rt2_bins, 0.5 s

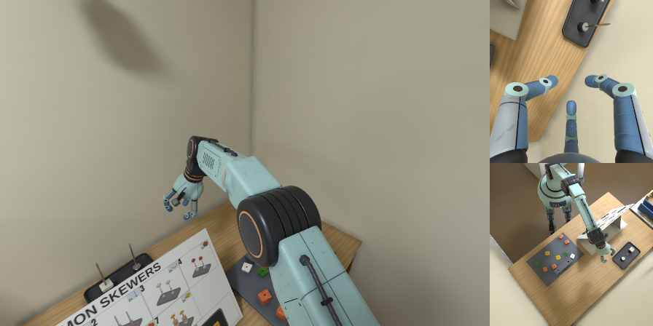R 687 275 249, 19 36 -91, 79 50 36, 49, tips 0 -32 147, 28 16 146, -28 16 147. Base. Camera 58 191 738, 87 -19 -47, -21 -98 0

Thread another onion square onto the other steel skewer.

0 120 63 100 120 138 191 168 128 128 128 128 128 128 128 128 128 128 128 128
